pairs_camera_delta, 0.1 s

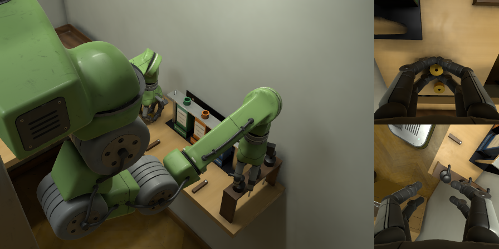R 158 134 1095, -5 71 71, 29 -67 69, 56, tips 18 -36 146, 18 36 146, -18 36 146, -18 -36 146. L -140 -30 1544, -5 71 70, -72 46 -51, 0, tips 19 5 145, 18 -6 145, -18 -6 145, -18 6 145. Base. Camera 1089, 5 -71 -71

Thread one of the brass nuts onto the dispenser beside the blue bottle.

R: position x=+0 y=+0 z=+0 thumb thumb_x=+0 thumb_y=+0 thumb_z=+0 index index_x=+0 index_y=+0 index_z=+0 middle middle_x=+0 middle_y=+0 middle_z=+0 ring ring_x=+0 ring_y=+0 ring_z=+0 | L: position x=+1 y=-12 z=-12 rotation rx=+0.1 ry=+0.0 rz=+0.0 thumb thumb_x=+0 thumb_y=-10 thumb_z=-5 index index_x=+0 index_y=+16 index_z=-8 middle middle_x=+0 middle_y=+15 middle_z=-8 ring ring_x=+0 ring_y=-16 ring_z=-8 | base forward=+0 left=+0 turn_left=+0.0
